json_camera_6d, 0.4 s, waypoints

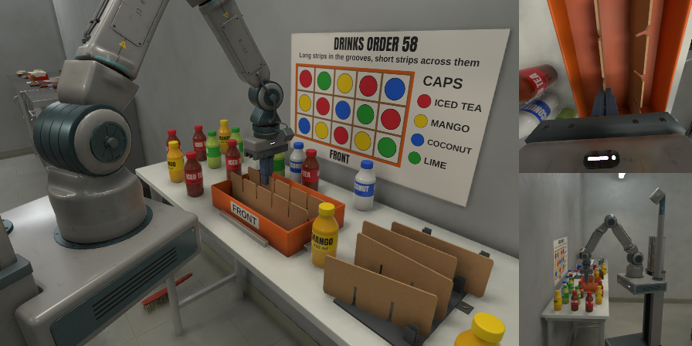R 19 17 879, 2 92 39, -78 26 -57, 1. Base. Camera 434, -2 -92 -39
{"arm": {"position": [0.019, 0.017, 0.879], "rotation": [0.626, 0.292, -0.723, -0.779, 0.260, -0.570], "gripper": 0.001}, "base": [0.000, 0.000, 0.000]}

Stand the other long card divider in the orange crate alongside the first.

{"arm": {"position": [0.020, 0.020, 0.881], "rotation": [0.626, 0.292, -0.723, -0.779, 0.260, -0.570], "gripper": 0.024}, "base": [0.000, 0.000, 0.000]}
